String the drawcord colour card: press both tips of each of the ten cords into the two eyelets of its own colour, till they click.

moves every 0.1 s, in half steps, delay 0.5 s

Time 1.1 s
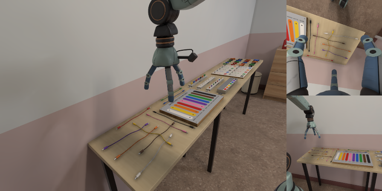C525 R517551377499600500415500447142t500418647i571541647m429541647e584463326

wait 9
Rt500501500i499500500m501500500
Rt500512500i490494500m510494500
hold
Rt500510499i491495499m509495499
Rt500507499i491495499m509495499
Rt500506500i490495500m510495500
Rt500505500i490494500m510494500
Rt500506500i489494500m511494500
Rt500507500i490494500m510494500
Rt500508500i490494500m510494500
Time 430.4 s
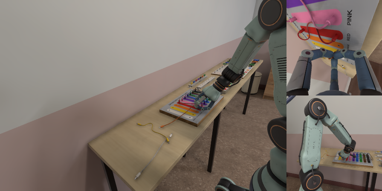C525 R567609433438578512510523403003t500489633i506503630m490506633e601496367

Rt500508494i500500501m509493492
Ri499499500m510493491
Rt499509493i498499499m510492490
hold
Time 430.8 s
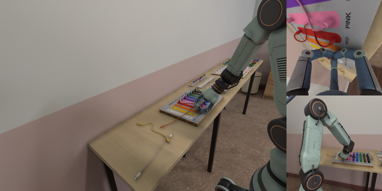C525 R567612433441580515511526404004t500489633i507504631m490505633e600496367

Ri499499500
Rt500507495i501500502m508494493
hold
hold
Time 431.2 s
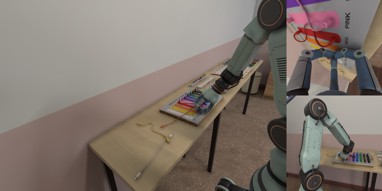C525 R567612433441580515511526404004t500489633i507504631m490505633e600496367

Ri499500501m509492492
Rt500508494i498499500m510492491
Rt499509493m510492490
R499498502
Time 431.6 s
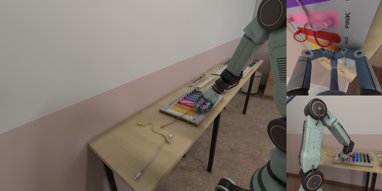C525 R567612433441580515511526404004t500489633i507504631m490505633e600496367

R499496502
R497496505504500498500t500506496i500500501m508493493
R496500507507500493500
R497502505506500494500
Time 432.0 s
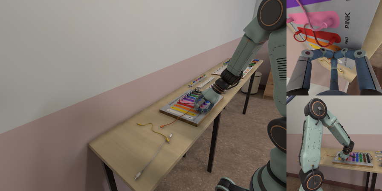C525 R567612433441580515511526404005t500489633i507504631m490506633e600496367

R499502502t500507495
R499504502
R500506500
hold
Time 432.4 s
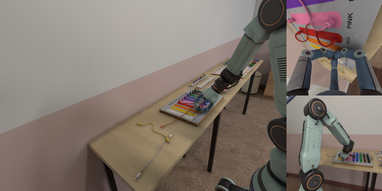C525 R567612434443581517512528405004t500489633i507504631m490506633e600496366

R500502500
hold
hold
hold
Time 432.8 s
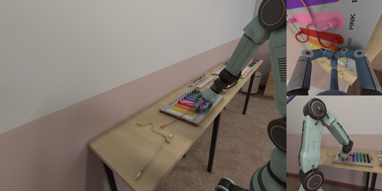C525 R566612434444581518512529405005t500489633i508504632m490506633e600496366

hold
R503500499501500498500m508492492
R506500499499500497500
R506500499
R506500499m508493493
R507500497i495497495m508494493
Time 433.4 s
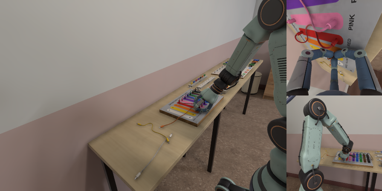C525 R566612434444581518512529405005t500489633i508504632m490506633e600496366

R507500500i494497494m509493492
R504502501501500496500t500508495i494497495
R502502501498500492500i498499499m510491491
R500502500497500491500i498499499m510491491
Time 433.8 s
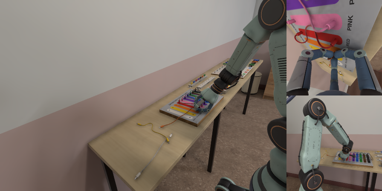C525 R567612434445582517513529405005t500489633i508504632m490506633e600496366

R499504497497500493500
R499504497497500493500
R500502500498500492500
R501502503497498493500
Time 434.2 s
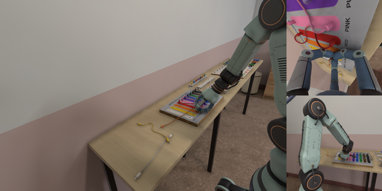C525 R568613434446582518513529405003t500489633i504503629m490507633e600496365

R501502503499498494500
R502502501499500494500
hold
R501504498499500497500
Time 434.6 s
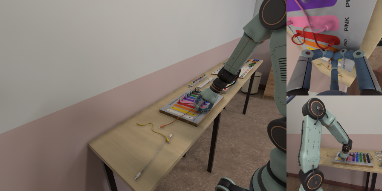C525 R568613433450585516514526404003t500489633i505503629m490507633e600495365

R501504498499500497500
hold
hold
hold
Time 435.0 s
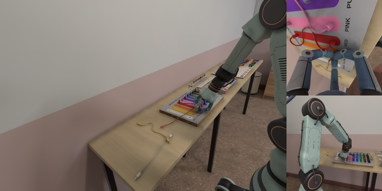C525 R568613434455588514516524404003t500489633i505503629m490507633e600495364

R500500500i497498497
hold
hold
hold
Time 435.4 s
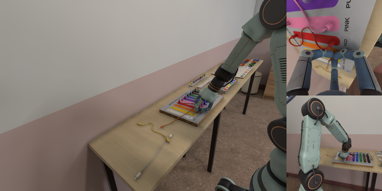C525 R568613433456588514516524404003t500489633i505503629m490507633e600495364

Rt500507495i498498498m508493492
Rt500503498i499499499m504497497
Rt500499500i501500500m499500500
Rt500497500i503502500m498501500
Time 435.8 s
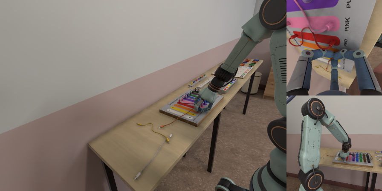C525 R568613433456589514516524404003t500489633i504503629m490507633e600495364

Rt500495500i504503500m496502500
Rt500492500i508505502m493503500
Rt500495500i508504503m495502500
Ri507503503m498501500
Ri504502502
R497498501498484484500i504502502
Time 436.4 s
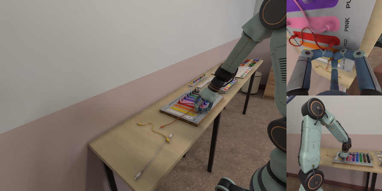C525 R568613433456589514516523404005t500488633i505503629m489507633e600495364

R494496501498466467500i504502502
R492494504498456460500
R494494506499454458500i501500500m500499499
R495494504499454458500
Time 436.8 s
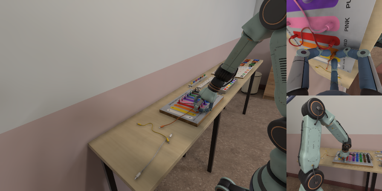C525 R568613433456589514516523404019t500481633i512507631m484510633e600495364

R493494503499456458500i499500500
R496494502500470471500
R499498502501488488500
hold
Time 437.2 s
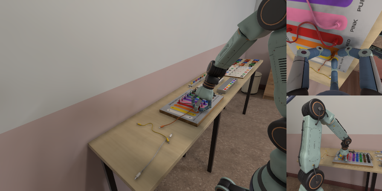C525 R567613433475597504544515412022t500481633i516509633m484510633e598496366

hold
R499500497t500504499i497498499m503499500
R499502497t500506499i495497499m504498500
R499502497t500505500i496497500
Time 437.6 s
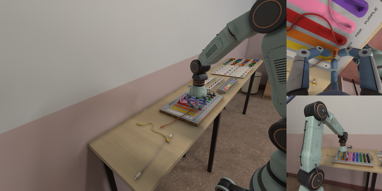C525 R567612434499600500567501426021t500481633i516509633m484509632e595498369

Rt500504500i496498500m504498500
Rt500504500i496498500m504498500
R502500501t500504500i496498500m504498500
R503502499t500504500i496498500m504498500
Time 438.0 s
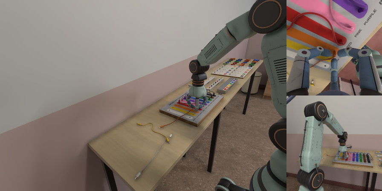C525 R567612434500600500568500426017t500483633i514508633m485508632e595498369

R503506499t500500499i499499500m501500500
R500510500t500504497i495497496m505497496
R500512500i494496496
R500512500t500505498i494496496m506496496
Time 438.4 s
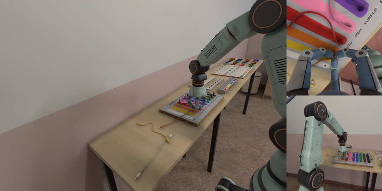C525 R567612433500600500568500426006t500489633i509506633m490506633e595498369

R500512500i493496496
R500512500t500506497i493496495m507496495
R501512498i492495495m508495495
R501516498
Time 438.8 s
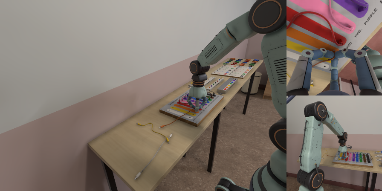C525 R567613433500600500568500426004t500490632i508505632m491505632e595498369

R500518500t500507496i491494494m509494494
hold
Rt500508496i489493493m511493493
hold
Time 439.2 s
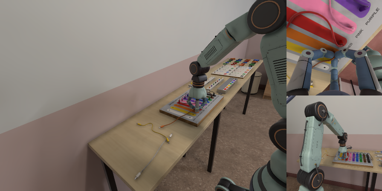C525 R567614433500600500568500426004t500490632i508505632m491505632e595498370

R501514498t500509495i488493491m512493492
hold
R501508498t500504497i493496495m508495495
R501500498t500496500i502501499m499501499
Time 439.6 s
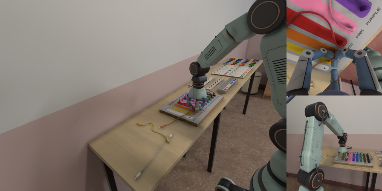C525 R567614433500600500568501426004t500491631i508505632m491506631e595498370

R500498500t500490502i509505501m492505501
R500496500t500489502i510506501m491505501
R500492500t500492501m492505502
R500486500t500497500m497502501
R500476500i501501500
R496466499500496500500
R483454493498476503500t500501500
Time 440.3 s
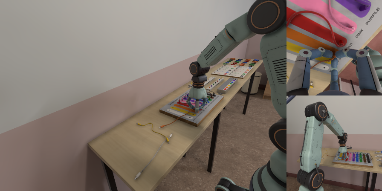C525 R567614433500600500568500426014t500484632i513507632m487508632e595498370

R468448486497450508500
R459462482497428512500
R451478480497414515500
R450492481498410518500
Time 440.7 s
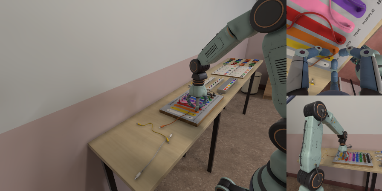C525 R567610433500600500568500427026t500479633i518511632m482511633e596497368

R451498480501408520500
R456502480505408522500
R457500481507408522500
R458500484509410523500
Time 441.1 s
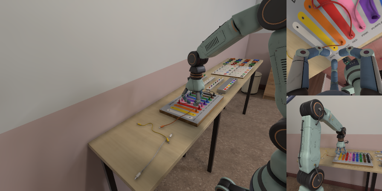C525 R560601430494600497592504461025t500480633i518511632m482511633e597496364

R458500484511410524500
R461502484514410526500
R461502484516410527500
R459500482517412528500
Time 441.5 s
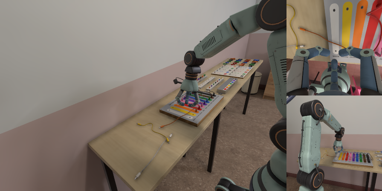C525 R549600426484598492594518529025t500480633i518511632m482511633e597496364

R459500482519414529500
R457502481522414532500
R456504483525414531500
R454510482527416532500
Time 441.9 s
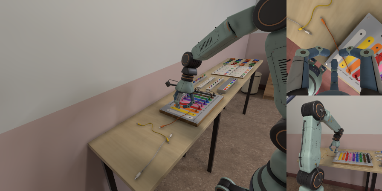C525 R540600422474596486550525583025t500480633i518511632m482511633e595497366

R456518480528418533500
R463532483528422533500
R473542487528430530500
R484540495519454522500
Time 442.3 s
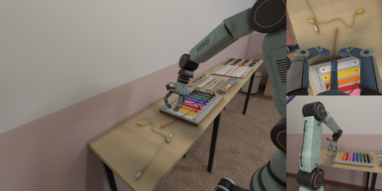C525 R530600418464591481484514598025t500480633i518511632m482511633e594498367

R494530498511476512500
R500516500506490506500
hold
hold
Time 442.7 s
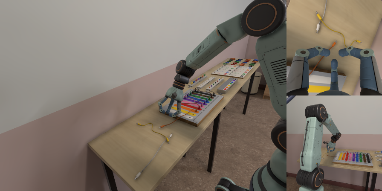C525 R521605414456587476431485571025t500480633i518511632m482511633e590500371

R500500500
R498502499i499499500m500499500
R489512495t500505497i493496496m507496496
R479524491t500503500i497498500m503498500
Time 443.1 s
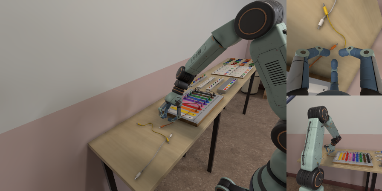C525 R519611413453585475422473557025t500480633i518511632m482511633e588502374

R474536488499500497500t500507496i492495495m509495494
R474542488t500498501i501501502m499500501
R484534492t500498501i502501502m498501502
R493524496
R500512500
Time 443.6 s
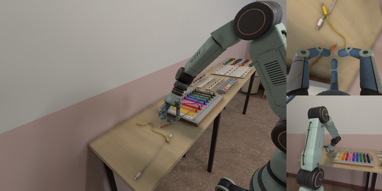C525 R517613412453585475422473557017t500483631i514508631m486508631e586503376

R500506500t500500501m498501501
hold
Rm497500501
Rt500504501i496498500m502497501
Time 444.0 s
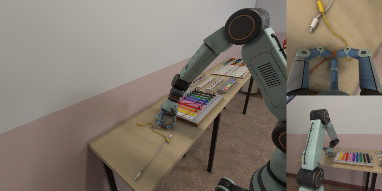C525 R513620411454585475422474557017t500482632i514508632m487508632e582506379

R500504500
R500502500t500504501i496498500m503497501
Rt500504500i496497500m503497500
Rt500505500i496497500m504497500
Rt500500499i496497500m500499500
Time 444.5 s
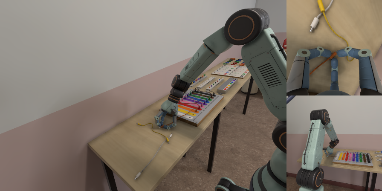C525 R513621411454585475422474557017t500483632i515509632m487509632e582506379

Rt500501499i499500500m501498499
Rt500503497i498499498m504496496
Rt500505498i497499498m505496496
Rt500505497m505495495
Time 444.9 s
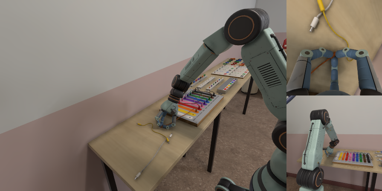C525 R513621411454585475422474557007t500488633i510506633m490507633e582506379

Ri498499499m505495495
hold
Ri500500501m505494496
R502498501t500506496i499499501m506493494
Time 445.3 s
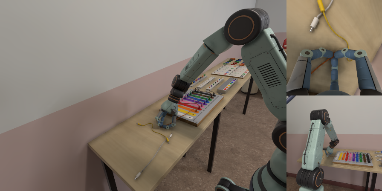C525 R513621411454585475422474557006t500488633i508504631m490507633e582506379

R509488504t500507495i498499500m507492493
R519474510501500498500t500506496i500500501m506493494
R532454517500502493500
R540438526500506486500m506492494
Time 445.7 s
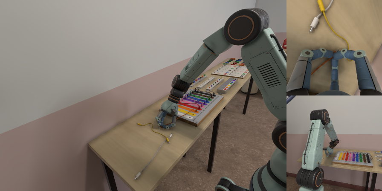C525 R514621411454585475422474557004t500489633i506503630m491507633e582506379

R544430546499508476500t500506495m506492493
R542428566500510467500t500507494i499499500m507491492
R536436584503512463500t500508494i498499500m508490492
R530442592503514459500
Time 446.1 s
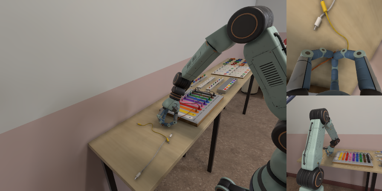C525 R517617412455586475422475557004t500489633i506503630m491507633e584505377

R530446596504516457500m508490491
R533448599507516457500
R540452596511516454500i499499501
R549458592513518456500
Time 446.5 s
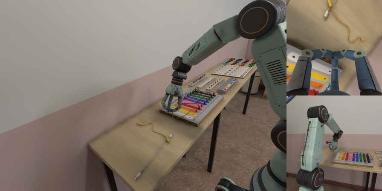C525 R526602423470593478422490562004t500489633i506503630m491507633e589501374

R559466589513518456500
R569474584515516455500
R577484575517516456500
R585490568518514459500t500508493i500500501
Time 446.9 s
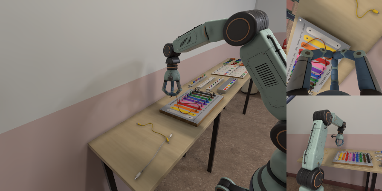C525 R535590444498599484430511571003t500489633i506503630m491507633e584507383

R592496568518514462500
R575508554519512464500
R525534517518510466500
R472556481517508471500m508489490
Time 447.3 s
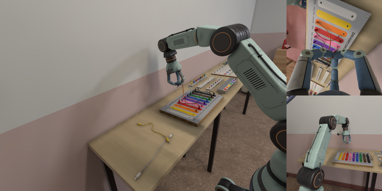C525 R550582463528596492446523581003t500489633i506503630m491507633e578517394

R437564458512504479500m508489491
R423564449508502488500t500506495i501501502m506492493
R424560448503502495500
R435556453
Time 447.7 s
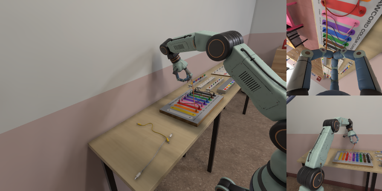C525 R567584475555583499464525590004t500489633i506503630m491507633e576524400

R452550464
R467546471
R480534480
R488524485
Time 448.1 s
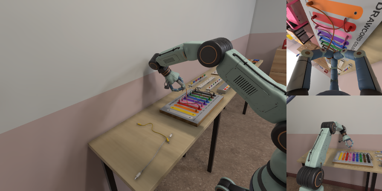C525 R554596466564577503469522592004t500489633i506504631m490506633e569528399

R494510494
R498502499
hold
hold
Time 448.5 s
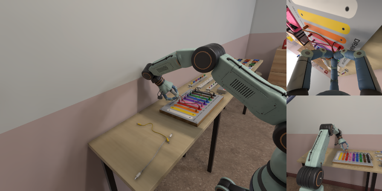C525 R544606459564577503469523592004t500489633i506504631m490506633e562532397

R501510503497498505500
R502520504492498509500
R502520504
R502514501
hold
